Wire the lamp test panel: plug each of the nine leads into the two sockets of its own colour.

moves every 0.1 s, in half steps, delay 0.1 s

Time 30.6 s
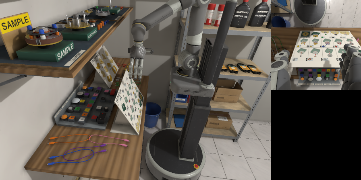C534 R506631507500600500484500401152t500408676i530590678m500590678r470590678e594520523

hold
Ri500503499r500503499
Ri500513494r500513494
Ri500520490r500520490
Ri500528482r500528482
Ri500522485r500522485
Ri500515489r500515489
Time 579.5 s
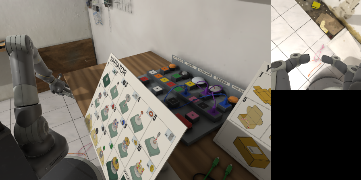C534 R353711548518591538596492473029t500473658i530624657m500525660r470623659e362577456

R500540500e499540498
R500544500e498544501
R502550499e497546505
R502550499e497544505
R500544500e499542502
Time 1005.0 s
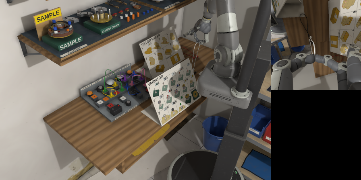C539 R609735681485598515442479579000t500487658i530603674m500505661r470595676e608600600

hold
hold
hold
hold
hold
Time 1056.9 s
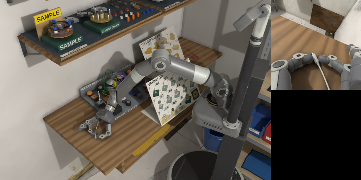C539 R435810525455554429411481542016t500479657i530602673m500519660r470611667e531699563

Rt500490501i500514490r500513489
Ri500510492r500506495
Rt500493502i500507494
hold
Rt500494503r500499501
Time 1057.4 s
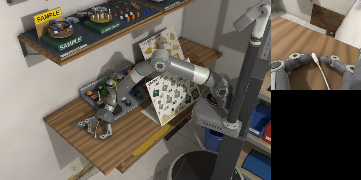C539 R435810525456554429411483543027t500472656i530624658m500522660r470625656e531700563

Rt500495503i500504497
Ri500503497
Rt500496503i500504496
R508506508t500497503i500501499
R516494522500498506500i500501499
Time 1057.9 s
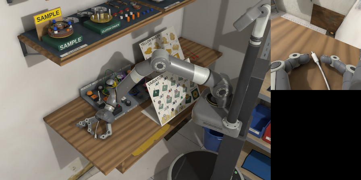C539 R435810526456554429411483543028t500471657i530624658m500522660r470625657e531700563

R520482540498492510500t500499502
R522472552492480510500
R518478544492480506500t500506498
R508492524496488502500
R500496504498496500500
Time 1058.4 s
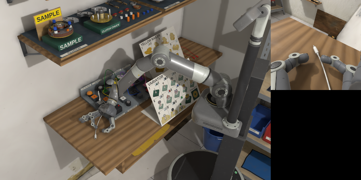C539 R440805535461549422408480533028t500471659i530625657m500522660r470625657e532699572

Rt500503499
R500500500
R496502496500492500500t500500499m500499500
R486504490500480500500t500502498i500497503m500494498r500497503
R480508486498472498500t500501499i500500501m500498499r500500501
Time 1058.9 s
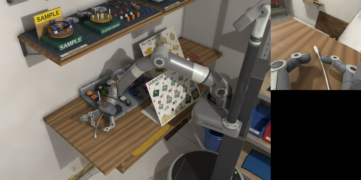C539 R440805535464549421407480530024t500475658i530625657m500522660r470625657e532701572

R478508484498470498500t500504498i500495504m500493497r500495504
R478506484500468500500t500501501i500501499m500502501r500501499
R482504484500470500500i500502498r500503498
R490504490500484500500i500505496m500504502r500505496
Ri500505496r500504496
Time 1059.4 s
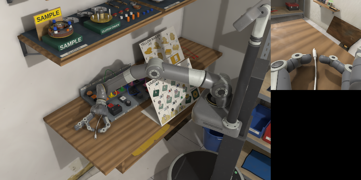C539 R435807530489549414402482502019t500477657i530620661m500519659r470621660e525721572

R500498502498500500500
Rr500501499
hold
R500500498
R500510488
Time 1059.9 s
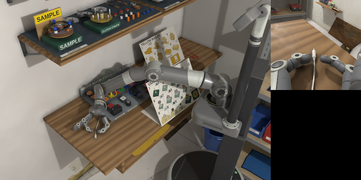C539 R434807530491549413402482501021t500476658i530623658m500521660r470625657e525724572

R498520476502500500500
R498518478
R500510486
R500510494
hold
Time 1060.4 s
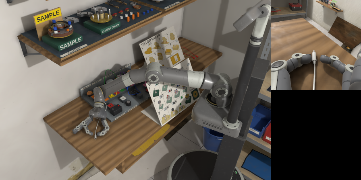C539 R434810526491549414402482500021t500477657i530623658m500521660r470625657e524726570

Rt500499501
hold
Rt500504501m500496501
Rt500505500m500495500
Rt500505500m500495500
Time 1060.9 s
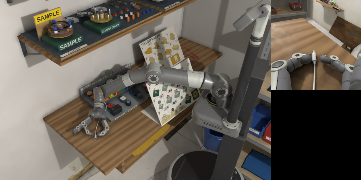C539 R434810526491550414401483500019t500478658i530623658m500520660r470625657e524726570

Rt500504500m500495500
Rt500504500m500495500
Rm500495500
Rt500504500m500495500
Rt500504500m500495500
